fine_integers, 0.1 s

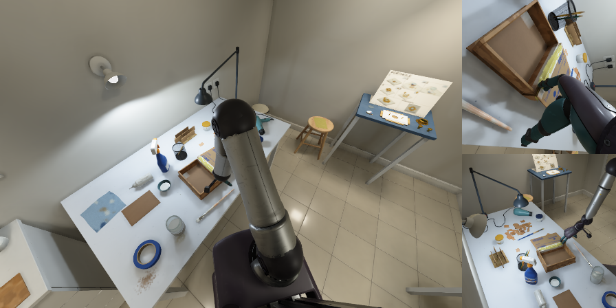R 489 80 80, 4 -40 -91, 86 48 -18, 96, tips 15 -13 123, 24 105 124, 6 106 125, -10 40 66, -22 39 59. Base. Camera 18 138 849, 64 -14 -76, -21 -98 0
48916,7998,8049,14038,24925,-4994,9600,1483,-1257,12288,2381,10537,12444,583,10599,12506,-956,3994,6583,-2150,3898,5947,0,0,0

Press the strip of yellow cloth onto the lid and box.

48857,7909,8974,14038,25003,-5182,9600,1485,-1262,12313,2376,10580,12453,755,10818,12500,-961,4009,6576,-2135,3899,5956,2,2,-3
